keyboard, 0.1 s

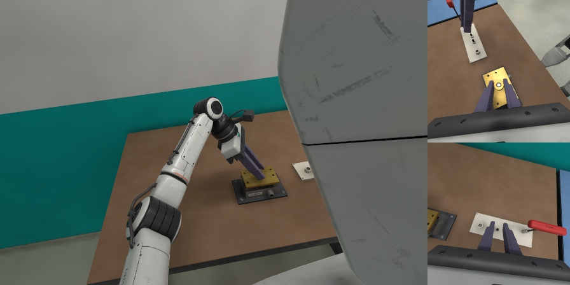R 344 492 561, -13 86 49, 97 0 26, 24. L 102 505 493, 54 84 -7, -11 -1 -99, 27. Base. Camera 586, -5 61 79, 100 8 0

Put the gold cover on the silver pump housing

L> f3 x27
